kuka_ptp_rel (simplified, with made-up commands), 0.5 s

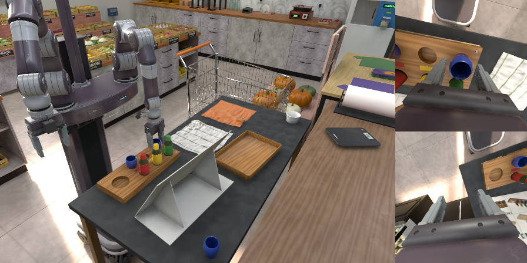R joints 39 7 10 125 1 37 -31, 292 -372 303, 1 0 -100, 14 99 0, 76. L joints -20 23 57 95 -6 5 26, 322 93 70, -1 1 -100, 0 100 1, 68. Torso joints 819. Base. Camera 1084 -716 836, -45 71 -54, 84 55 2

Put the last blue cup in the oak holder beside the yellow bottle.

R: PTP_REL {A1 4.84, A2 2.75, A3 -2.32, A4 -6.24, A5 0.13, A6 6.10, A7 -0.40}
L: PTP_REL {A1 10.94, A2 -14.26, A3 -4.88, A4 14.01, A5 2.59, A6 5.07, A7 -13.53}
L: GRIP(71.1)
